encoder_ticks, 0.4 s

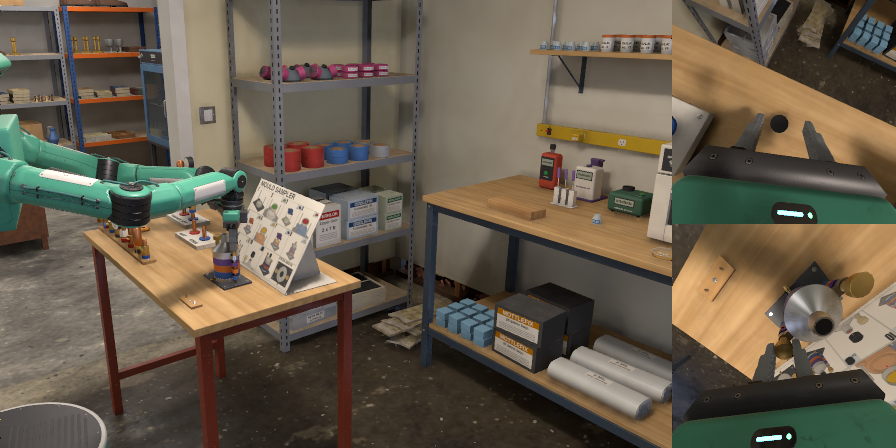R joints 78 30 -80 68 -101 90 -123, 728 -228 135, -2 0 -100, 34 94 -1, 24. L joints 61 27 -61 59 -148 72 61, 837 327 65, 47 27 -84, 49 -87 -1, 58. Torso joints 706. Base. Camera 331 -2049 788, 36 88 -30, 93 -38 0
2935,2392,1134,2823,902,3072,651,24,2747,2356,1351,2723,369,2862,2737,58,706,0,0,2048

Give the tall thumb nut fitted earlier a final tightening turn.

2917,2390,1165,2826,876,3088,1035,0,2747,2356,1351,2723,369,2862,2737,58,706,0,0,2048
